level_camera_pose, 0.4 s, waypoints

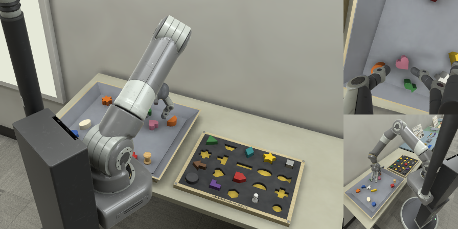R -49 1155 1405, -3 100 -1, -100 -3 1, 53, tips 0 -39 176, 30 125 157, 0 37 178, -30 125 157. Base. Camera 2042, 1 64 77, 100 -2 0
R488789601497600499400497501053t500500500i500500500m500500500r500500500 B500500500

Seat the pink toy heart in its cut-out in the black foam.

R486792602496600499400496500053
